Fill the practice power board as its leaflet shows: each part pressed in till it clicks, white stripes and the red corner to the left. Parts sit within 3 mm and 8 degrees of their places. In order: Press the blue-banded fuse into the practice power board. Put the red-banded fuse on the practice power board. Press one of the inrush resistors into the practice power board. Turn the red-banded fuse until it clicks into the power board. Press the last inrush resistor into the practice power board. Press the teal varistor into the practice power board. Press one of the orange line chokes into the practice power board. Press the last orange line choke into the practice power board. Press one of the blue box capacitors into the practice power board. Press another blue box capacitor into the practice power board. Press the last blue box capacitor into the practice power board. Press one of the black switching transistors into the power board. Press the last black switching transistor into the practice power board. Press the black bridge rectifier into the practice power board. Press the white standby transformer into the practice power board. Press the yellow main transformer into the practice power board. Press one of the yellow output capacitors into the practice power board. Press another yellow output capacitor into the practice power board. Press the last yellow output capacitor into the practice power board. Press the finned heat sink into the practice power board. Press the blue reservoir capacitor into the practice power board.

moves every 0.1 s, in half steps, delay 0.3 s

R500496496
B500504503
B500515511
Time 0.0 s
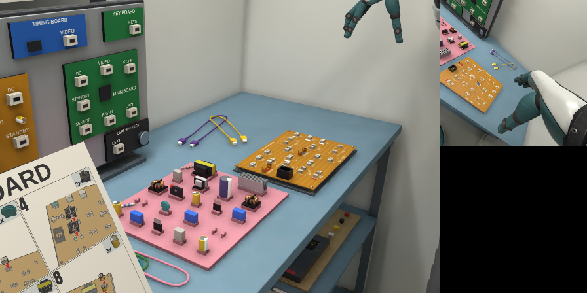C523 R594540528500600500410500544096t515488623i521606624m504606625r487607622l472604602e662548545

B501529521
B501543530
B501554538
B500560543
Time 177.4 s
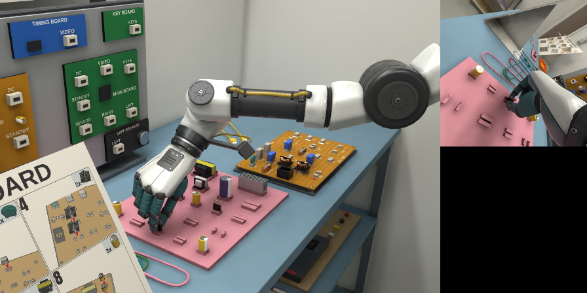C523 R478610431477597503447491416000t515537624i516556626m507543574r490540566l478539560e573547430

Rt500508496i501490496m500500498r500500498l501500498
Rt501513494i502486494m500500497r500500497l501500497
Rt502515494i502489495m500500497
Ri502490496m500500497r500500497l501500497
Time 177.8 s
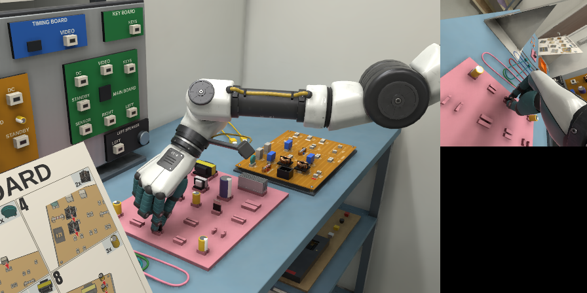C523 R478610431477597503447491416000t515537625i517553626m507543574r490540566l479539560e573546430

Rt502514496i502491496m500500497r500500497
Rt501514496m500500497l501500497
R506494500i501491496m500500497r500500497
R506486500i501491496m500500497l500500498
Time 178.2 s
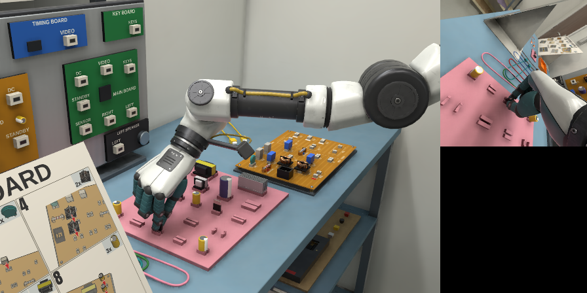C523 R477610430477597503447490416000t515536624i517551625m507543570r490540562l479539556e573546430

R507466504500504500500
R511444509500508500500i502491496m500500497r500501497l500501498
R529436522500516500500
R544436535500522500500
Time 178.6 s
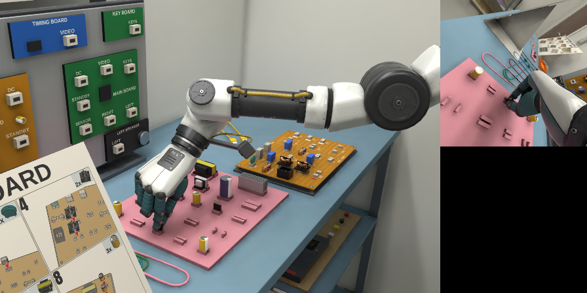C523 R478609431477597503447491416000t515536625i517551625m507544567r490540559l479539554e574549429

R559446550501530498500t502515495i501492496m500501498r499501499l500501499
R569460561500534500500
R580478570500540500500
R583490573500540500500t503515495r500502499l500501499
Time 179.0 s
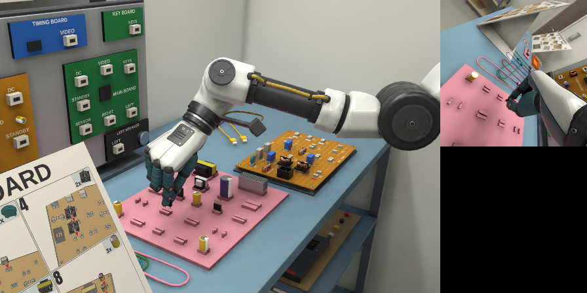C523 R484597437478597506437490423000t515536625i518550625m507544564r490541557l479540552e584560429

R581494571500540497500
R581496574500540497500
R580498573500540500500
R581498574500540500500
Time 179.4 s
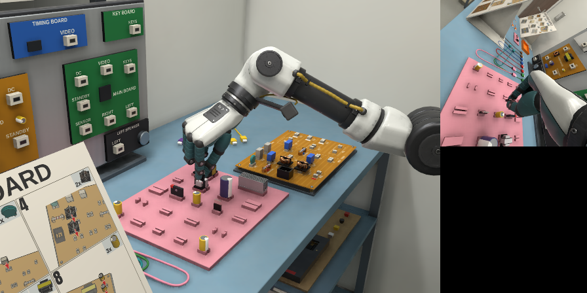C523 R500593451480597512419490443000t515536625i517550625m507545563r490542556l478541551e600570435

R581498571500540500500
R580498573501540498500
R580498573501540498500
R580496573501540498500
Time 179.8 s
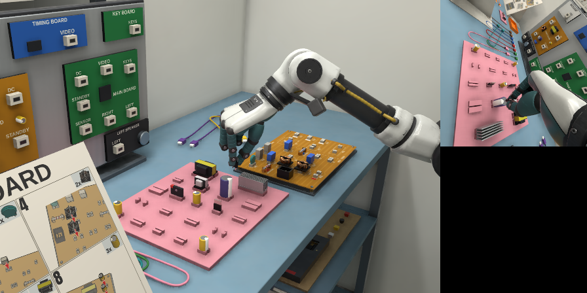C523 R516593467484597516406490468000t515536625i517550625m507545563r490543556l478542550e618575444

R581496571500540500500
R580498573500542500500
R581498574500542500500t504516495i501493497
R580500573501540498500
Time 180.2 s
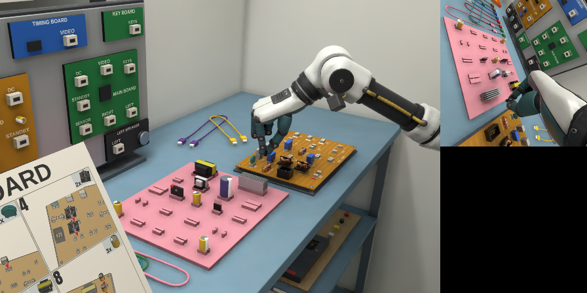C523 R533593482490597520401491495000t515536625i517550625m507545563r490543556l478542550e636574457

R580502573501540498500
R577508573500540500500
R572520569500538500500
R568536563500536500500
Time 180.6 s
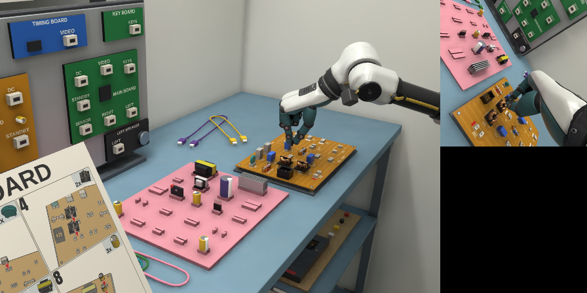C523 R550593497496597522403491524000t515536625i517550625m507545563r490543556l478542550e655562473

R551548548500530500500
R529550527503520500500
R511538509
R503516500500502500500
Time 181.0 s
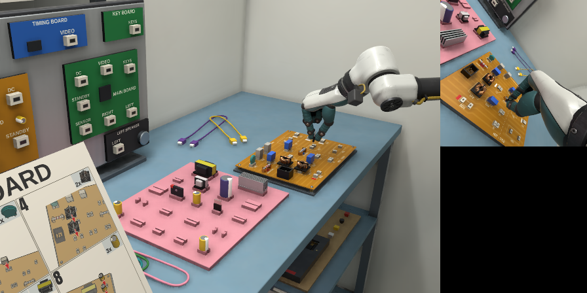C523 R565599511502598522413491548000t515536625i517550625m507545563r490543556l478542550e666549482

hold
hold
hold
R498498499501500498500
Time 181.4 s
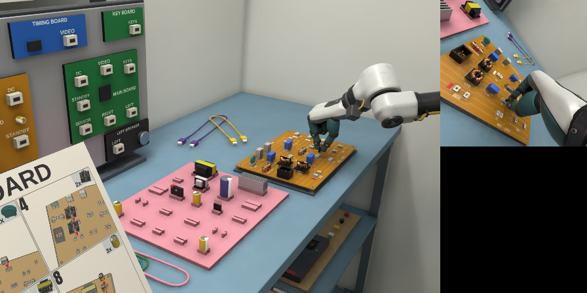C523 R567605514503597522416490553000t515536625i517550625m507545563r490543556l478542550e666553479

R498498499501502498500
R497500500497510497500
R495500503492518494500
R492502504489520491500
